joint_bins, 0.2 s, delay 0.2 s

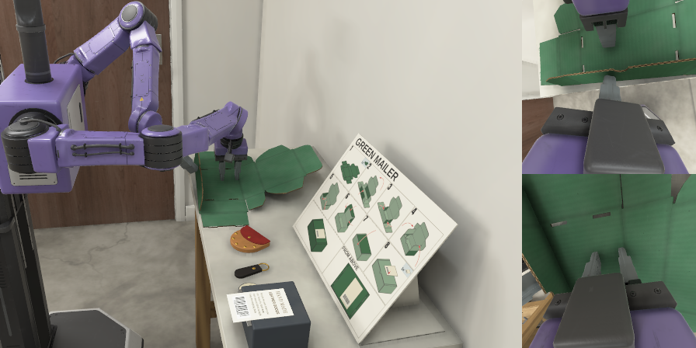R joints 92 12 82 72 -54 -87 -7, 552 36 897, 1 21 -98, 100 1 1, 35. L joints 133 4 53 124 -81 -77 119, 437 34 925, 62 16 -77, -21 -91 -37, 0. Torso joints 713. Base. Camera 382 -1321 1606, 17 87 -46, 98 -17 6

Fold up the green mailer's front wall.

128 128 128 127 128 128 128 96 133 128 130 133 131 127 130 0 128 128 128 128
